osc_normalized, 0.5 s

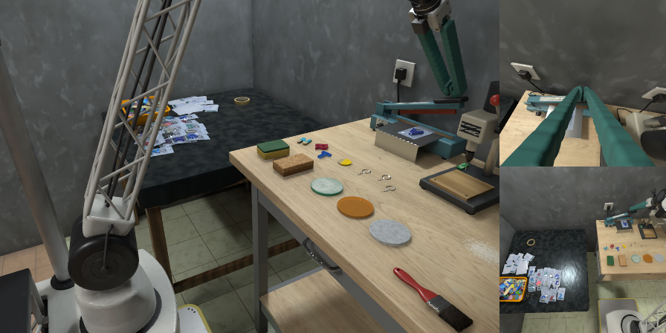R 1102 -79 1098, 64 4 -77, 6 -100 0, 0. Camera 70 -760 1421, 39 79 -47, 89 -46 -2

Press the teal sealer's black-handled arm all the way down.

[-0.505, 0.075, 0.369, -0.011, 0.002, 0.000, 0.58]
